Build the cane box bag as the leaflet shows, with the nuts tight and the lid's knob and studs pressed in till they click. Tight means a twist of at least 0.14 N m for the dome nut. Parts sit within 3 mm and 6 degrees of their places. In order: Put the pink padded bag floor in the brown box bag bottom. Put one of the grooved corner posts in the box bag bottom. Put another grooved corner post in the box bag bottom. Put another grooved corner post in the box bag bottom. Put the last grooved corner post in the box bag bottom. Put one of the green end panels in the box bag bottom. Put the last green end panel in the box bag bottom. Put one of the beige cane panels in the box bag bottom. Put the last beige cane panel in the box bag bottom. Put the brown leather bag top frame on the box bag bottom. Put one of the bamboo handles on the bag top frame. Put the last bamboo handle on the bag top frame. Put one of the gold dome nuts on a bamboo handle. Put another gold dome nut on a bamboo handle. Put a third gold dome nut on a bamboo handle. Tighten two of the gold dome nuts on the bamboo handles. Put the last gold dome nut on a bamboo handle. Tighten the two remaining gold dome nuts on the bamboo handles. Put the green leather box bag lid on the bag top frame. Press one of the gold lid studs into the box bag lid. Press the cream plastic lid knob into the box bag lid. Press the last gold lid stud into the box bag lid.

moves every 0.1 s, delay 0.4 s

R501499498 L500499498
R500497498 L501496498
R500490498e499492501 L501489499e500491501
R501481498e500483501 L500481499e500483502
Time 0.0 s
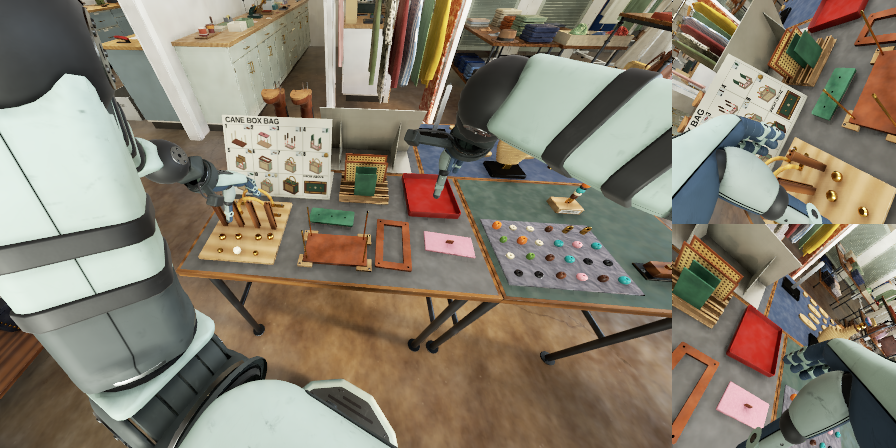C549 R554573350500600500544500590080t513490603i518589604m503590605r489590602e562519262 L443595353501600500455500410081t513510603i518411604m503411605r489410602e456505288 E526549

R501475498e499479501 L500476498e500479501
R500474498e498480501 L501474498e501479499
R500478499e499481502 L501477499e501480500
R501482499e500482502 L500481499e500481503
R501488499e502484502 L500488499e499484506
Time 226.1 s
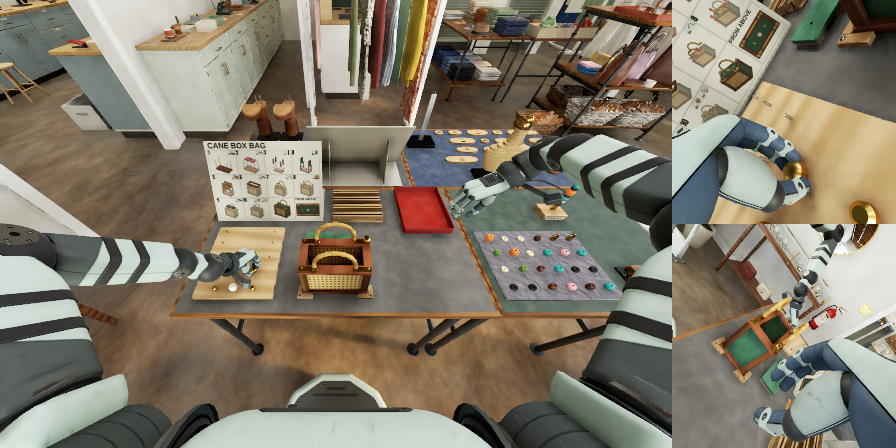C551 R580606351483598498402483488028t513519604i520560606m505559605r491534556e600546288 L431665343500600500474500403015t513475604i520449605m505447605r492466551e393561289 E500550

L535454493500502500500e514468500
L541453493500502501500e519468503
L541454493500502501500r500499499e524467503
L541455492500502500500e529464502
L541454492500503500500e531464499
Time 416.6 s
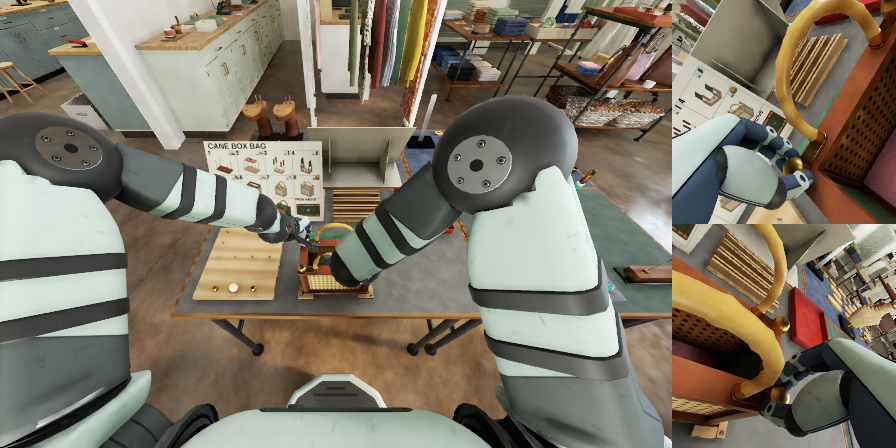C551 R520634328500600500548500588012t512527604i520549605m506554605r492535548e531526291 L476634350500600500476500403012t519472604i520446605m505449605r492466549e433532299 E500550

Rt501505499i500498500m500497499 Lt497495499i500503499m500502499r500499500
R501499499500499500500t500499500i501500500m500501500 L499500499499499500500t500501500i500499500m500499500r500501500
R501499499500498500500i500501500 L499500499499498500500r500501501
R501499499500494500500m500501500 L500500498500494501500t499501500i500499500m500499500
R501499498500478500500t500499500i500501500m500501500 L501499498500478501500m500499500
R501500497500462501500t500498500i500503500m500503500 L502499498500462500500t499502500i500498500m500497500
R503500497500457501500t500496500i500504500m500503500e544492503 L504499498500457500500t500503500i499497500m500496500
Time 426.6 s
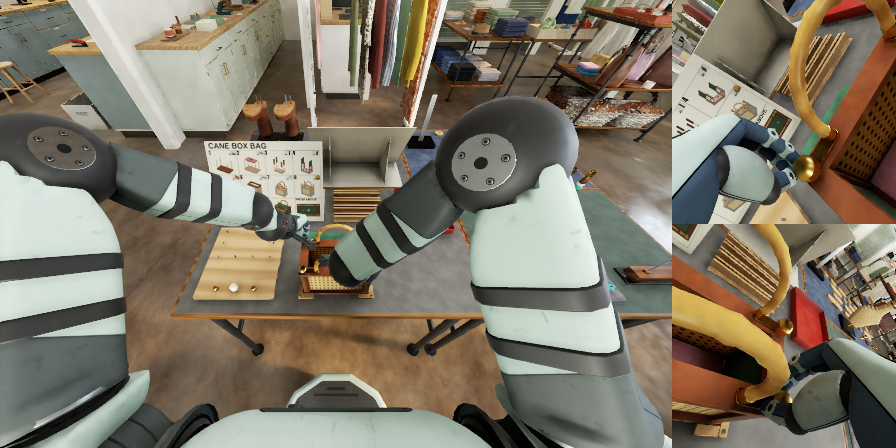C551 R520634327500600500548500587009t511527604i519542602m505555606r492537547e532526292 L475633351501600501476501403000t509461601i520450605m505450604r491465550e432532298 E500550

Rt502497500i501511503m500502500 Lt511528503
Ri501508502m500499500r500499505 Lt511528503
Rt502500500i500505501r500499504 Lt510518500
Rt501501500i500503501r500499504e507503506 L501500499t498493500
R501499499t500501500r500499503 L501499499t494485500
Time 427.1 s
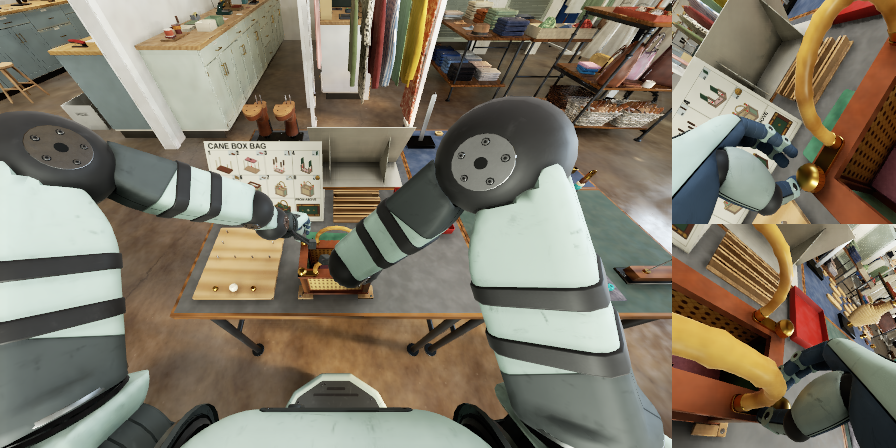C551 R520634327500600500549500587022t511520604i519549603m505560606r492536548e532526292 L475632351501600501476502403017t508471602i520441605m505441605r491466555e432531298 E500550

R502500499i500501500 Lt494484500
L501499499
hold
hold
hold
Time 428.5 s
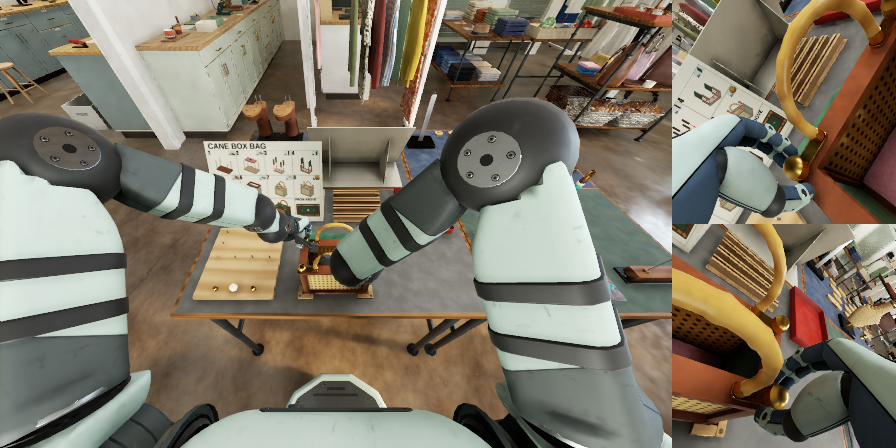C551 R520634328500600500548500587027t513520604i520559605m505559605r492534556e533527293 L476634350501600500476500403027t513481604i520441605m505441605r491466555e432532299 E500550

R505500497500455501500e545491501 L505497498500456501500t499500500
R505500498500459501500e538489495 L505498499500458501500t499499500
R501499499500462500500e533491493 L502499499501461501500
R498498499501475500500e523496496 L499499498501475500500t500499500
L499500498500491500500
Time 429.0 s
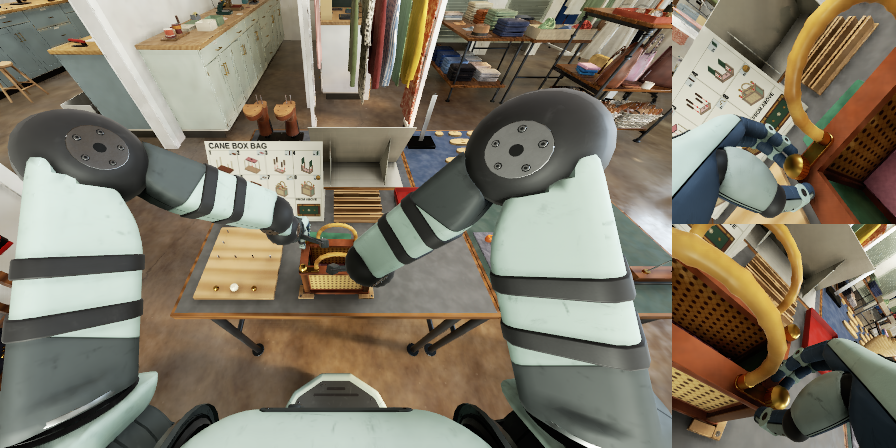C551 R521634327500600500520500598026t513520604i520559605m505559605r492534556e543525294 L477634350501600499505499400027t513481604i520441605m505442605r491466555e443532300 E500550

L498500499
hold
hold
hold
Rt500502500i500497500m500496500 L499499499t500497500i500503500m500503500
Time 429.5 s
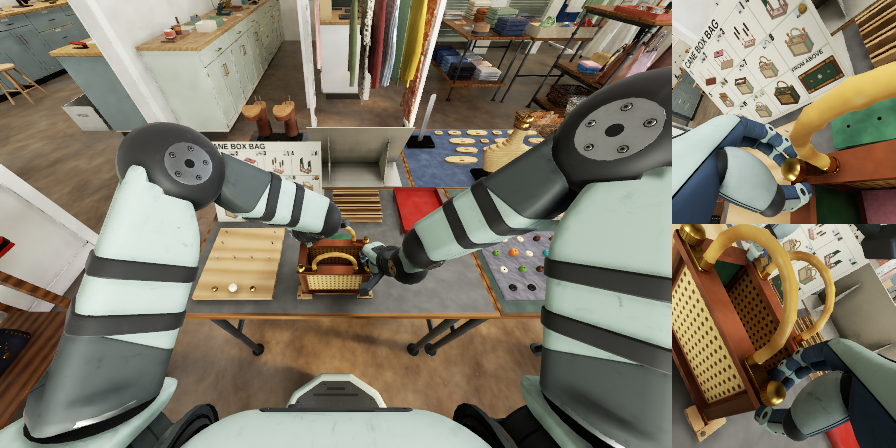C551 R520634327500600501467499594025t513520604i520559605m505558605r492534556e554521291 L476634349501600500556499417026t512480604i520442605m505442605r491466555e457535301 E500550

Rt500504500i500494500m500495500 L498499500t500495500i500505500m500505500
Rt500504500i500496500m500494500 L498500500i500505500m500505500
Rt500504500i500495500m500494500 L499500499t500496500i500505500m500505500
R499500499500501500500t500503500i500501500m500500499 Lt500498500i500501500m500505500
Ri500498500m500497499 L500499498500501500500t501492498i499504499m500503499
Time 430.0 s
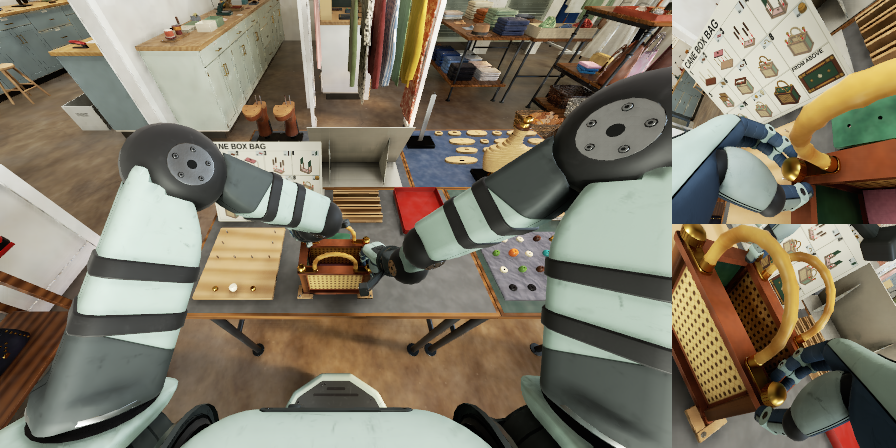C551 R521634327500600501467499595024t513521604i520558605m505558605r492534556e554521291 L476634349500600499556499417024t512479604i520443605m505442605r491466555e457535301 E500550

Rt501512496i499495498m500493497r500500498 Lt502483494i498509497m500507496r500500497
R500499499500503500500t502520493i499490497m499489496 L500500498500503500500
R499499499500516500500t502522491i498489496m499488494r500500497 L499499499500516500500t502484495i498511497m500509496
R499499499500529500500t501515495i499492498m499490496 L499499499500529500500r500500498
R498498500500535499500r500500498 L498499499500535499500t501485495r500500498
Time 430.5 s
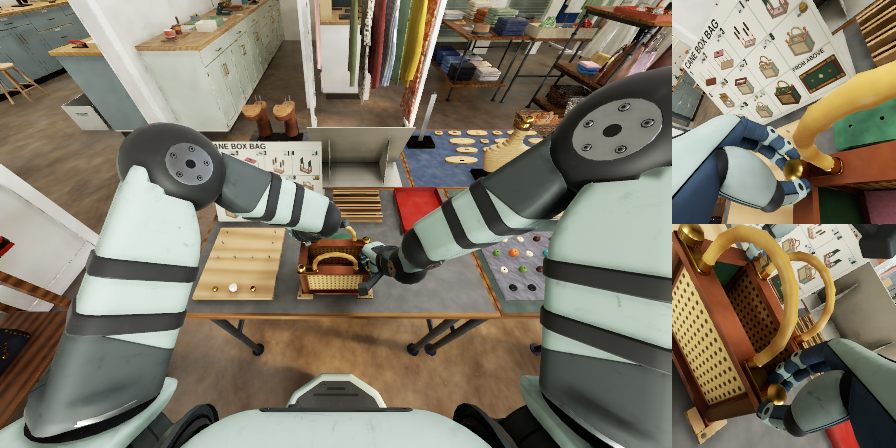C551 R520634327500600500468499595017t513524605i520554605m505554605r492534556e554521291 L476634350500600500555499417016t513475605i520446606m505447606r491466555e457535301 E500550

R499499500500536499500t502515495m500489496r500500498e464508498 L499499499500536499500t499483494i499512496r500500498
R501499500501537500500t504518494i499494498m500487495r500500498e485514509 L500499499500536500500m499506497r500500498
R502499500501534501500t506521492m500485493r500500498e496517515 L502499499500534500500t497481493i499514495r500499498
R502499499501521500500t507522492i499495498m499484493r500500498 L502499499501521500500t497479492i498516494r500499498
R501499499500508500500t509522492r500500498e500505505 Lt501483493m500502499r500499498
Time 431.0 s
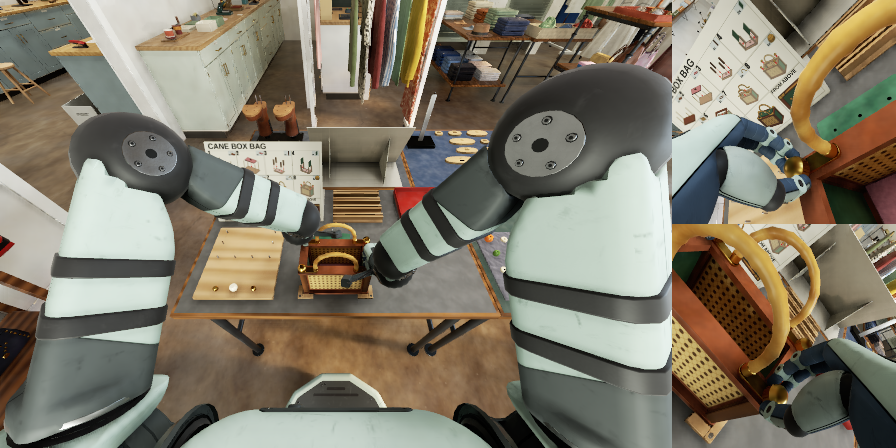C551 R520634327500600500504500600013t511526604i520550605m505554606r492534552e537521288 L476634350500600499522499402013t515474604i519446606m506450605r491466551e448532300 E500550

Rm498484492r500501498 Lt502481492i497516494m500502499r500499498
Lt503480492i497517494m500503499
Rt511522491 Lr500499499
hold
Rt505516494i499497499m500488495r500501499 Lt502485495i497513496m500502500
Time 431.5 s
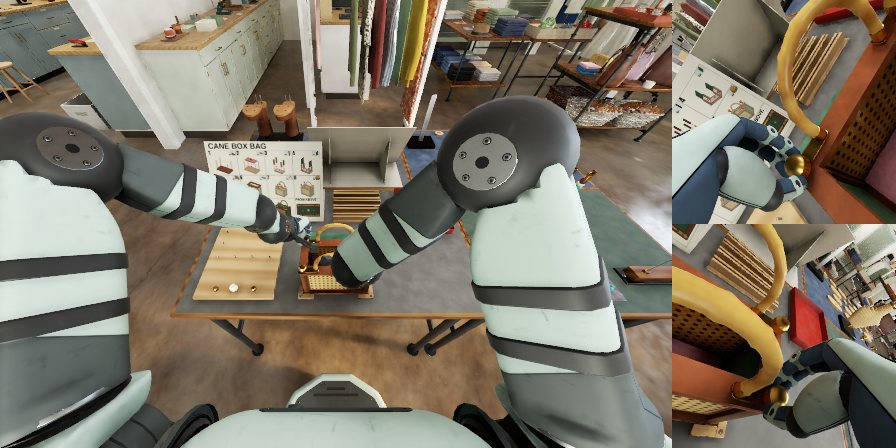C551 R521634327500600500548500588012t507527604i520548604m506554606r492534549e533526292 L476634350500600500476501403009t512471603i521446606m505453603r491465548e433532299 E500550

Rt497504499i500499500m500496499r500500499 L503499499t501495499i498504499m500501500
R503499499500499500500t494497500i500501500m500501500r500499500 L503499499499499500500t500501500i499500500m500499500
R503499498500498500500i500501500r500499501 L503499498499498500500i500499500
R503499498500494500500t495498500i500502500m500501500r500500501 L503499498500494500500m500498500
R503500498500477500500t497499500i500502500m500501500 L503499498500477500500t500500499i500499500m500498500
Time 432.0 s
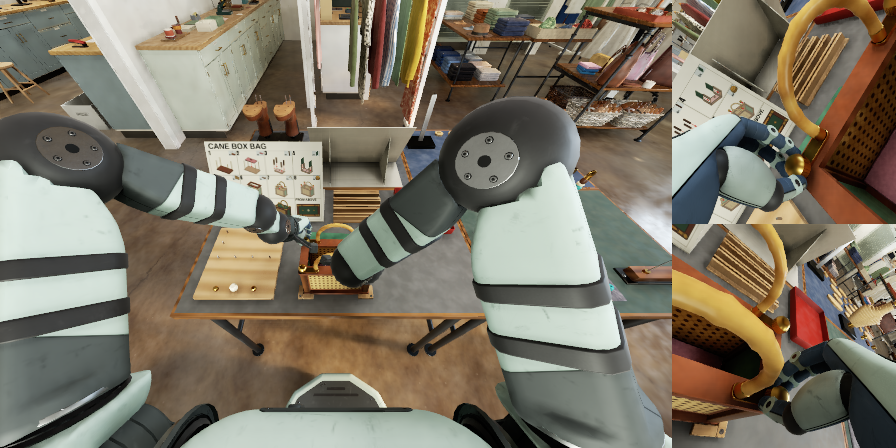C551 R520634327500600500548500588009t515529603i520548604m505554606r492535548e533526293 L476634350500600500476500403009t512471603i522446606m504454603r491464547e433532299 E500550

R503500497500459500500t498497500i500504500m500503500 L504499498500460501500t500502500i500497500m500496500
R504500497500455501500t499495500i500507500m500505499r500500502e542490498 L505499499500455501500t501506500i500495499m500492500r500501503
R503500499500458501500t502496500i500508501m501503499r500499504e534489493 L504498500500457501500t501507501i499496499m501490501r500501504
R500499499500461500500t503498500i499507500m501500499r500499505e531492494 L500499499501460500500t502506501i499499500m501491501r500501504
R498498499501474500500i499503501r500499505e522497497 L498499499501474500500t501502501i499501500m501494501r500501505
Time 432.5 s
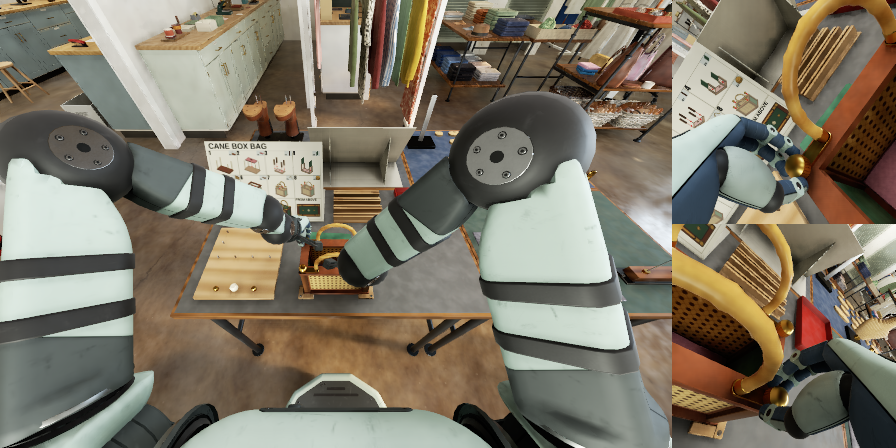C551 R521634327500600500533500594017t510524604i520550604m505556606r492535548e538525293 L476634350501600499492500400013t511473604i521444606m504452604r491464547e439531299 E500550

Ri500500501 L499499498500490501500i499502500m500499501r500501504
Rt501500500 L498499498t500499500m500502501r500501504
Rr500500501 Lm500503500
R500499499
hold
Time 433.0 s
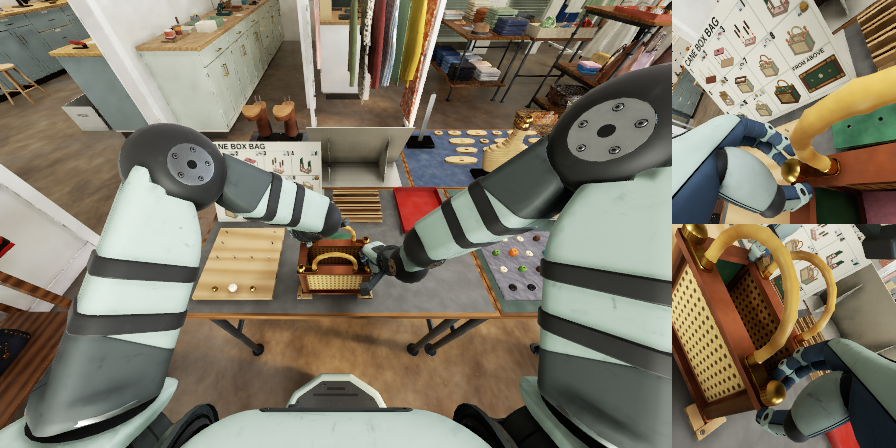C551 R521634327500600500464500593026t511520604i520560605m505559605r492534553e553521291 L476634350501600500559499419029t513481605i520440606m505440605r491465551e457536301 E500550

Ri500496499m500499500 Lt500498500i500502500m500501500
Rt500504500i500493499m500495500 Lt500495500i500505500m500505500
Rt500507500 Lt500495500i500505500
Rt500509500i500495500m500495500 Lt500495500i500505500m500505500
Rt500503500i500501500m500495500 L500499499500501500500t500495500i500506500m500505500
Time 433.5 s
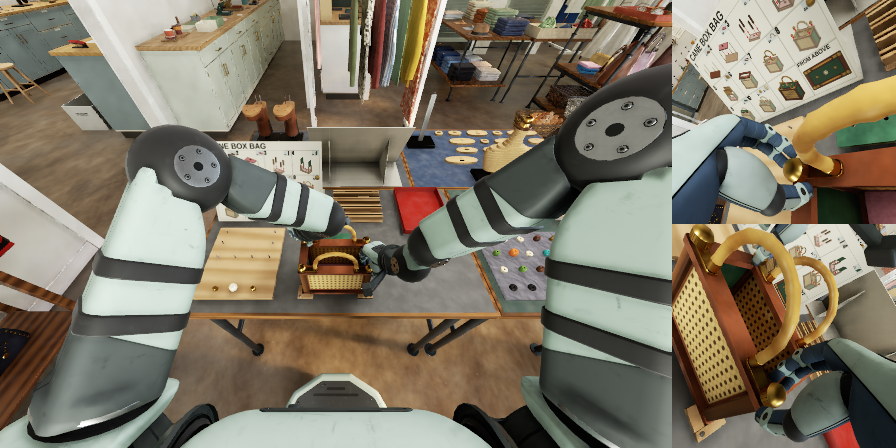C551 R521633327500600500462500593026t512520604i520559606m506559605r492533555e554520291 L476634350500600500560500420026t513480605i520441605m505442605r491466555e459536301 E500550

R499500498500501500500t501500500i499499500m500499500 Lt500496499i500502499m500502499
R499500499t501508497i499495498m499496498r500500499 Lt501487496i499506498m500505497r500500498
Rt502517494i498490497m499493496r500500498 L500500499500501499500t502479492i498510496m499509495
R500499499500502500500 L500499499500503499500t503477490i498512496m499511495r500500497
R499499499500515500500r500500497e487502502 L499499499501515500500t503477491i498513496m499512496
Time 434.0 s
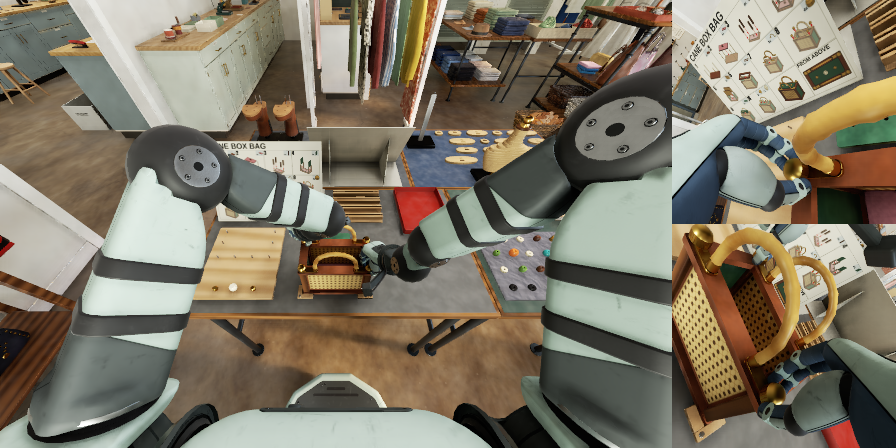C551 R521633327500600500462500593016t512525605i520554606m506554605r492534555e554520291 L476634350500600499560500420017t513476605i520446606m505446606r491466555e459536301 E500550

R499499499500531500500i499491497m500493497e471504503 L499499500501530500500t503479492m500511496r500500498
R498499499500539500500t504517494i499490497m500492497r500500498 L499499499500539500500t502485495i499510497m501507497r500500498
R498499500500542500500t506520493i498489496m500490496r500500498e450506496 L499499499500542499500t501484494r500500498
R499499500501543499500i498491497m500489496r500500498e466512502 L500499499500542499500t500481493i498513496r500500498
R501499500501543500500i498493498r500500498e482518511 L501499499500542500500t498479492i497514495m500506497r500499498
